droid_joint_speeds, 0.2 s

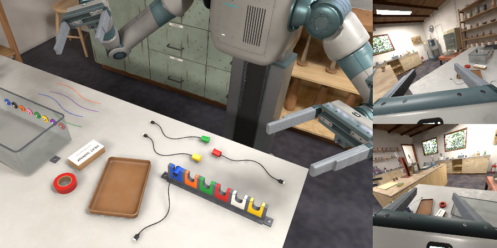R joints 20 42 16 138 -108 71 21, 565 -281 305, 78 58 -21, 52 -80 -29, 117. L joints -1 49 24 134 -104 46 -12, 563 351 280, 85 -52 -7, -53 -84 -11, 128. Torso joints 691. Camera 1048 439 723, -61 -44 -66, -59 81 1

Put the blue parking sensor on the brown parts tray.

[0.69, -0.17, -0.90, -0.14, -0.26, 0.55, 0.62, 0.22, -0.01, 0.00, 0.00, 0.00, 0.00, 0.00, -0.01, 0.00, 0.003]
